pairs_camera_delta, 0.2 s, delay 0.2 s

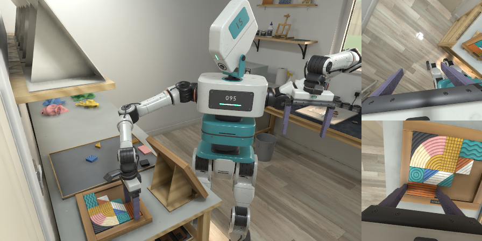R -206 370 1031, -1 91 41, -50 -36 79, 100. L 472 46 938, -1 91 41, -98 -9 17, 128. Base. Camera 804, 1 -91 -41

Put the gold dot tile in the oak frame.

R: position x=+0 y=-19 z=-9 | base forward=+0 left=+0 turn_left=+0.0
